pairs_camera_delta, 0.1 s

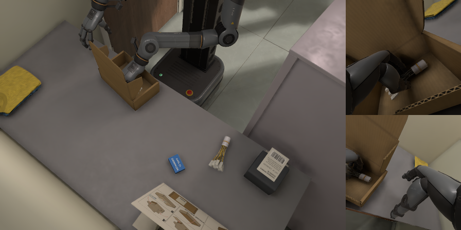R -325 -334 1285, 5 50 86, -71 62 -32, 96, tips 17 -13 122, 29 102 125, 6 107 125, -18 107 121. L -208 -140 1322, -17 51 84, 65 -58 48, 28, tips 17 -21 123, 25 -63 125, 6 -67 125, -15 -69 121. Base. Camera 1146, 1 -45 -89

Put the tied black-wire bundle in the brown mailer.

R: position x=+0 y=+1 z=+0 thumb thumb_x=+0 thumb_y=+1 thumb_z=+0 index index_x=+0 index_y=+5 index_z=-2 middle middle_x=+0 middle_y=+0 middle_z=+0 ring ring_x=+0 ring_y=+0 ring_z=-1 | L: position x=+1 y=+2 z=+5 rotation rx=+0.2 ry=-0.1 rz=-0.1 grip=-13 thumb thumb_x=+0 thumb_y=-2 thumb_z=+0 index index_x=+0 index_y=+1 index_z=+0 middle middle_x=+0 middle_y=+0 middle_z=+0 | base forward=+0 left=+0 turn_left=+0.0
